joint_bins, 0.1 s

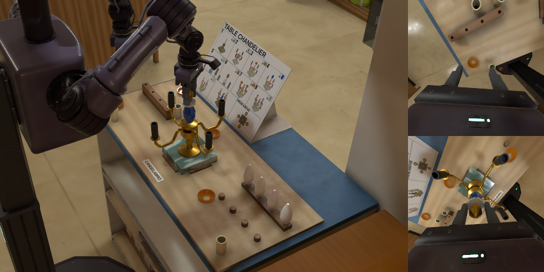R joints 131 2 -132 97 -46 36 -125, 474 -4 1061, 0 0 -100, -78 -62 0, 40. L joints 126 72 -132 113 -79 7 -82, 412 364 1008, 0 0 -100, -49 -87 0, 63. Torso joints 792. Base. Camera -199 -1228 2022, 40 67 -62, 86 -50 1

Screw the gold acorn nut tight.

130 126 125 128 133 130 110 92 128 128 128 128 128 128 128 145 128 128 128 128
